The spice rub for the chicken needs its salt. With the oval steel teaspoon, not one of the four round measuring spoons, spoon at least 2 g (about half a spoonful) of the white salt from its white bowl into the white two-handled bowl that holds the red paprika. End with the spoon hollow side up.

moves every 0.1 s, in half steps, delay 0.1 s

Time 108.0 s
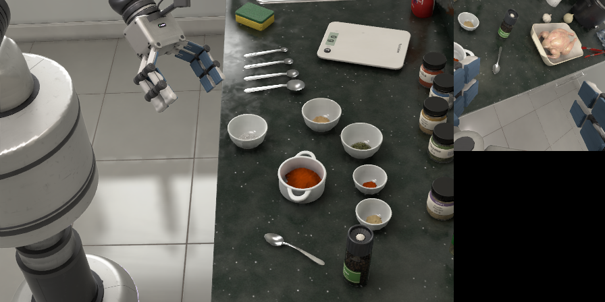C544 R476683475551559438444468424120e392580513

hold
R503504498503504498500
R507508496507512496500
R514516492512520493500
R519522489517528490500
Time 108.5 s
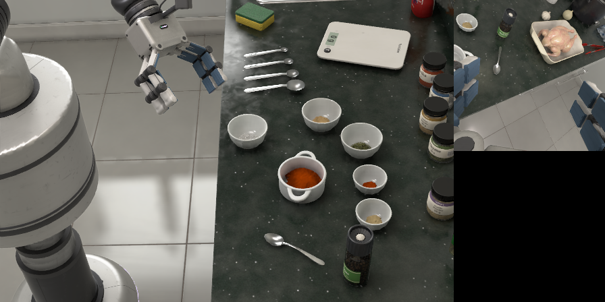C544 R476684474549560437440472426120e394581513

R521526485521532488500
R521526485520534486500
R519524484520534486500
R520522486520534486500
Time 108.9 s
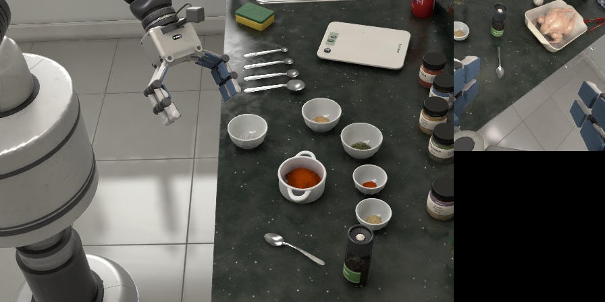C544 R480689471541565435423486438120e402583513

R520522486519532484500
R521524488517532485500
R520524486517534485500
R520522486517534485500
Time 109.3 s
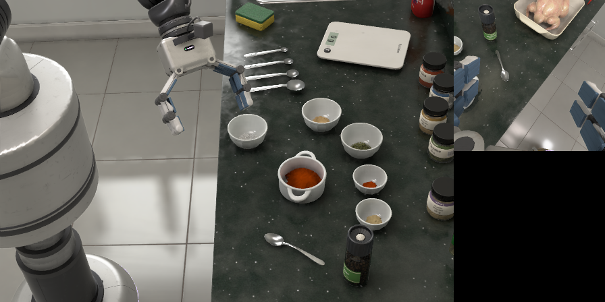C544 R484694469533569435410502456120e409586512

R520520486518534483500
R521520488518532483500
R521520488516534484500
R520520486516534484500
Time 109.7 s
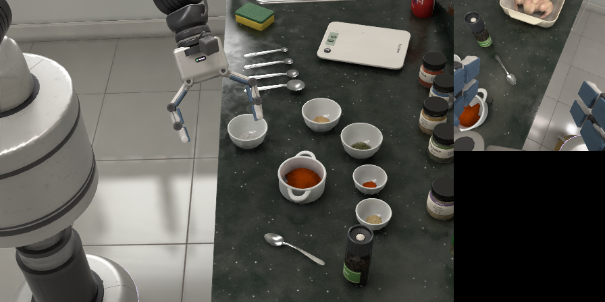C544 R488698466526573437404516479120e416589510

R520520486516534484500
R520518486516532484500
R519518489516534484500
R521518488515534482500
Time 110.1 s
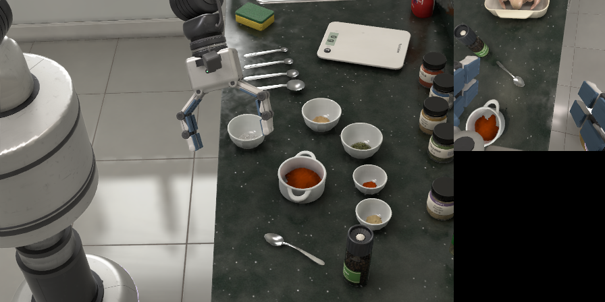C544 R492701463520577440404528504120e421593508

R521518488515534482500
R518520487516532484500
R518518487516534484500
R519520489516534484500
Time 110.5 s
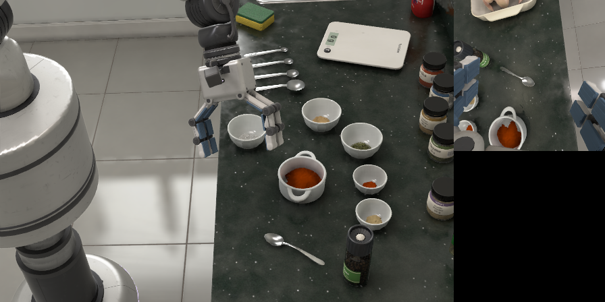C544 R496705461515582444412537529120e426596505

R521518488515534482500
R521520488515534482500
R521518488513534483500
R520520486514534485500
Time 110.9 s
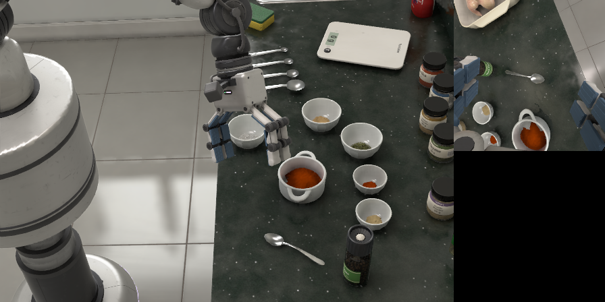C544 R500709459513585450426542553120e430600503

R520518486516534484500
R520520486516534484491
R521520488516534484500
R519522489514534485482
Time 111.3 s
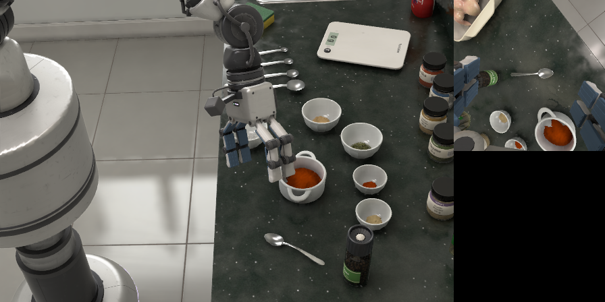C544 R504713456510590457449542575117e435605498

R521522488514534485500
R520522486515536486481
R521524488517536485500
R521524488517536485489
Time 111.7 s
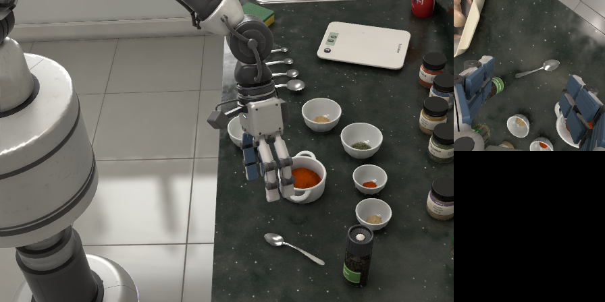C544 R508717453510592463470538587092e437609495

R521526488514534485500
R522526487514534485485
R521530488515534486500
R521530488516536488485
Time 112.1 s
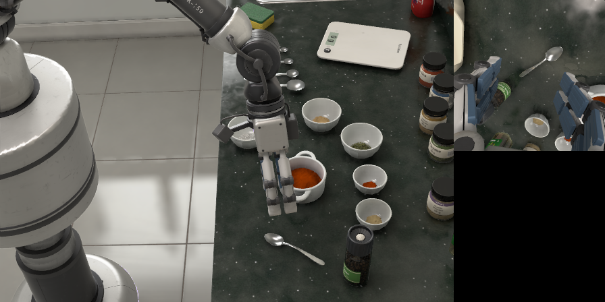C544 R512722451511595470495531595077e440614491

R520532486516536488500
R521532488516536488485
R521534488518536487500
R521536488518536487485
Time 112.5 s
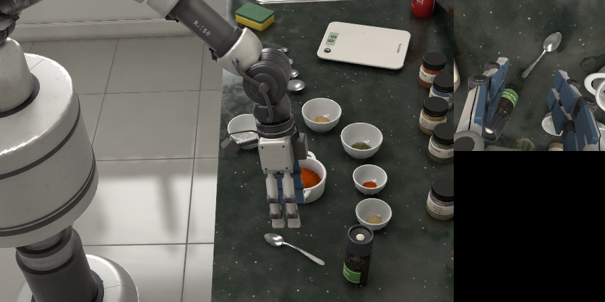C544 R516729448512597478521519596058e443620487

R521538488516534488500
R522538487516536488500
R521534488515532489500
R516528491513526490500
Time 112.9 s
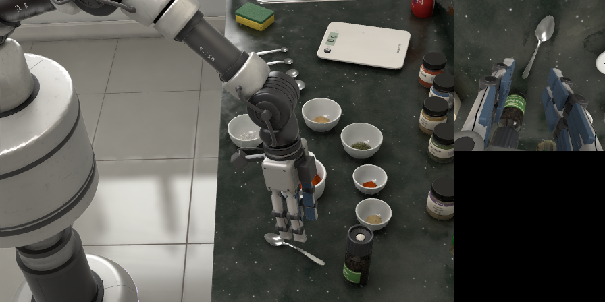C544 R520736446515598486545506589047e446628482

R508518493509516495500
hold
R502502499
hold
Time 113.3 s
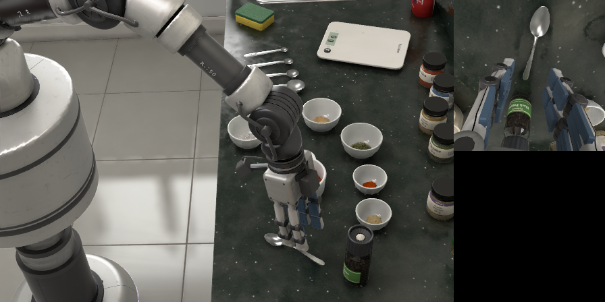C544 R521739445517598489553500585047e447632480

hold
R509512495500500500478
R518528487
R520546483
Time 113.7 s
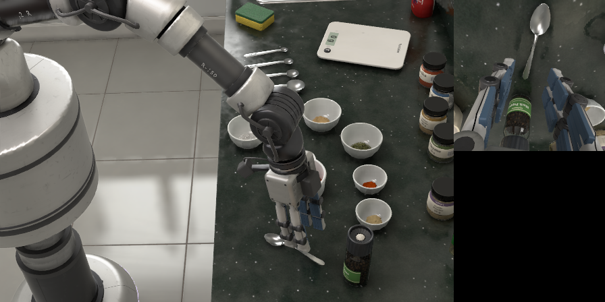C544 R523740444517598489553500585044e447633480

R519552484
R511544491
R506534494499500498500
R503520498
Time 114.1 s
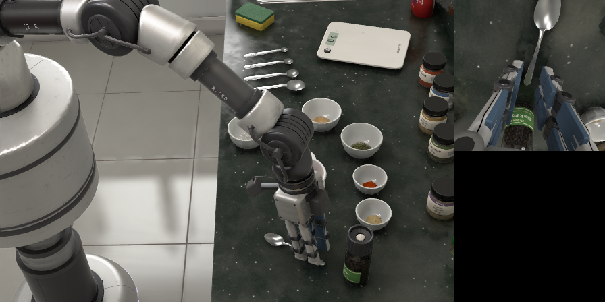C544 R526749442517598489553500585025e450644478

R500514500
hold
R500502500
hold
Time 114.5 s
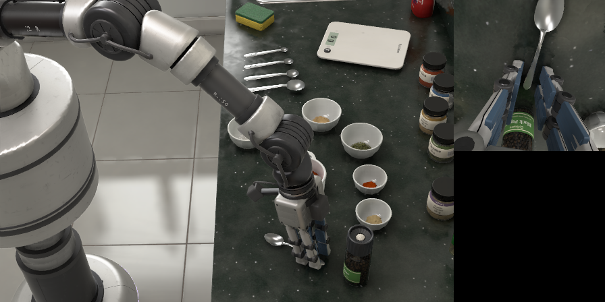C544 R526752442518598489553500585025e451646477

hold
R500500500500500500476
hold
hold
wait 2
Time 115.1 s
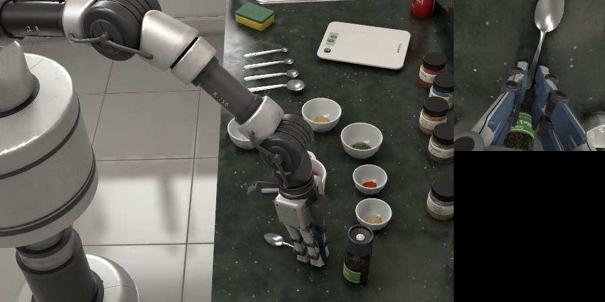C544 R526752442518598489553500585009e451646477

hold
hold
hold
hold
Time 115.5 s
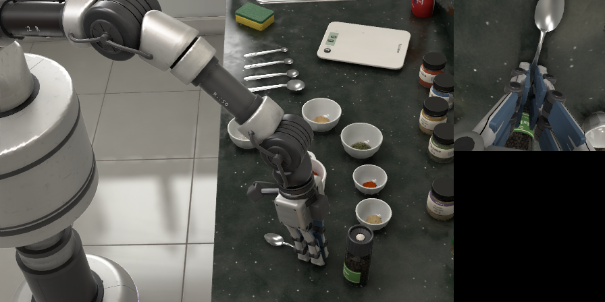C544 R526752442518598489553500585007e451646477

hold
R499494498500506500500
R498486497500512500500
R497480495500522500500
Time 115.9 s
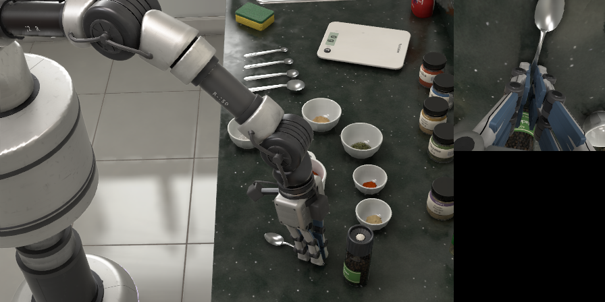C544 R526751441517598489555500583007e451646477

R493482492500532500500
R492488491500538500500
R490492492500540500500
R490492492500540500500
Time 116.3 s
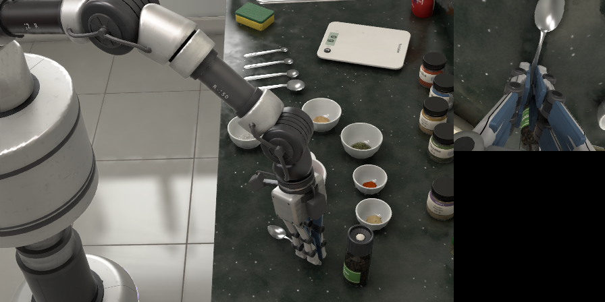C544 R524748440514598485574500567007e451643478

R491494493500540500500
R491496493500540500500
R491498493501540502500
R490498494500540500500
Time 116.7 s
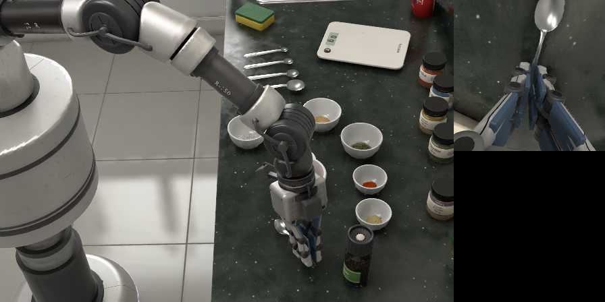C544 R523747438510598482588499548007e451643479

R490498494500540500500
R488500495498538501500
R488500495499540503500
R487500498500540500500
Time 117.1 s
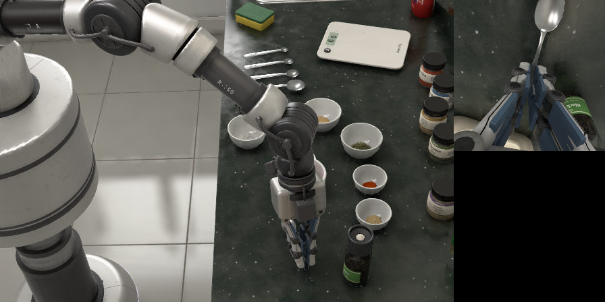C544 R520747437504598479598500520007e451645479

R490498499500540500500
R488500500500540500500
R488502500500540500500
R488502500500540500500
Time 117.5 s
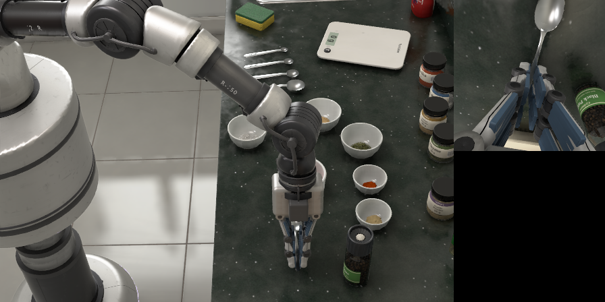C544 R518747437499598479600500496007e452646479

R488500503500538500500
R489502504500538500500
R490504503500540500500
R490506503500540500500
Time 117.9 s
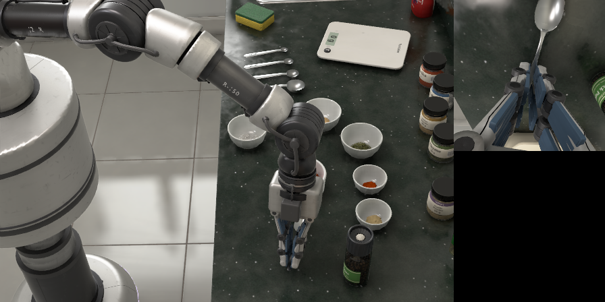C544 R516747438494598480595500469007e452648479

R489506504500540500500
R488508507500538500500
R488510507500538500500
R491512505500534500500
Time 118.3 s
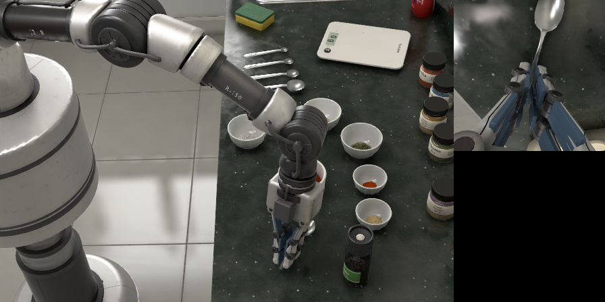C544 R514748439489598482584500445007e453650479

R495514503500526500500
R497514502500514500500
R498512501
R501506502
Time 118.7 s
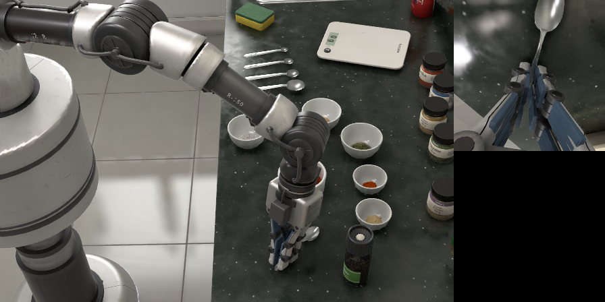C544 R513751439486598484574500433007e453654479

R500504500
hold
hold
hold
R500500500500500500515
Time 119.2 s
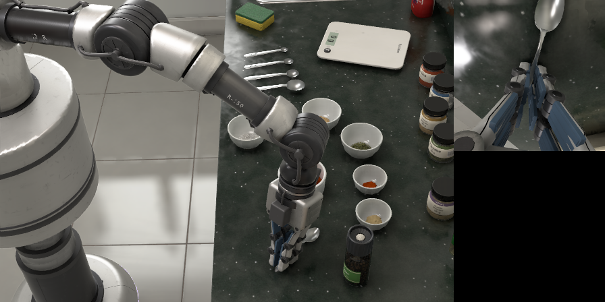C544 R513752439486598484574500433007e453654479

hold
hold
hold
R500500500502500499518
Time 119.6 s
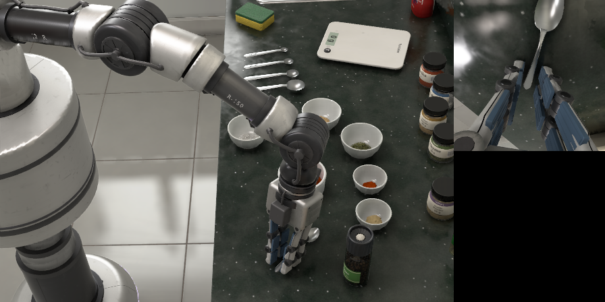C544 R513752439486598484574500433022e453654479

R500494500508500493500
R499488498515500486500
R495480496523500480500
R495478496528500477500
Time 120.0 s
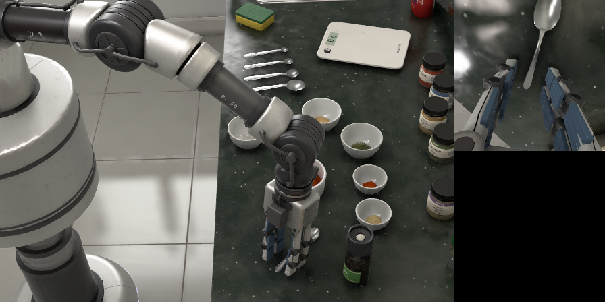C544 R513750439492599490574500433040e452651477

R495476496531500475500
R497476495530500473500
R497478495530500473500
R497480495530500473500
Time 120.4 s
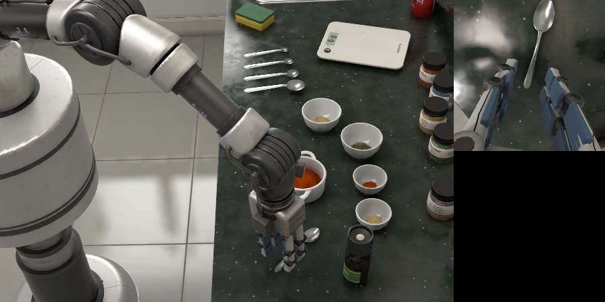C544 R512746439509599510574500433040e446642470

R495484496532500472500
R495484496530500473500
R495486496530500473500
R498486497530500473500
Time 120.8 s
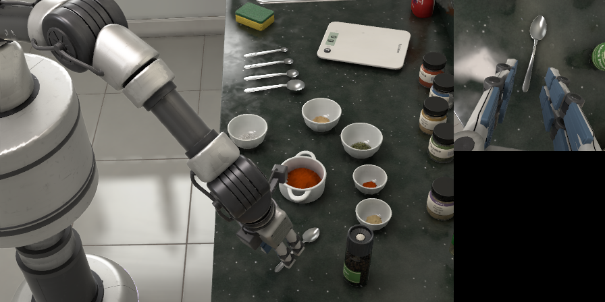C544 R511742438527592530574500433040e440639462

R495490496532500472500
R497490495530500473500
R497494495526500478500
R499494498522500482500
